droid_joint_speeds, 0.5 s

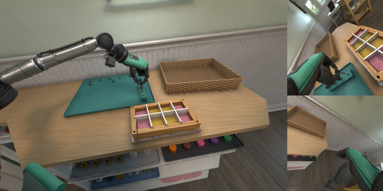R joints 93 78 -35 112 -94 102 -151, 444 -358 293, 0 0 -100, 100 0 0, 96, tips 15 -12 123, 21 106 124, 4 106 125, -13 107 122, -28 104 102. L joints 113 69 -92 103 107 -58 -30, 553 232 124, 16 3 -99, -51 86 -6, 3, tips 15 -33 124, 16 -59 125, 6 -44 66, -10 -40 58, -21 -40 53. Torso joints 190. Base. Head 23 29. Camera 169 36 386, 70 35 -63, 39 -92 -8

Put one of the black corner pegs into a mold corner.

[0.00, 0.00, 0.00, 0.00, 0.00, 0.00, 0.00, 0.00, 0.000, 0.000, 0.000, 0.000, 0.000, 0.000, 0.000, 0.000, 0.000, 0.000, 0.000, 0.000, 0.000, 0.000, 0.000, 0.07, 0.45, 0.16, 0.61, -0.02, -0.15, 0.23, 1.00, 0.000, 0.000, 0.000, 0.000, 0.000, 0.000, 0.000, -0.002, -0.004, 0.000, 0.000, 0.000, -0.001, -0.002, -0.003, 0.000, 0.000, 0.000, 0.000, 0.00, 0.00]
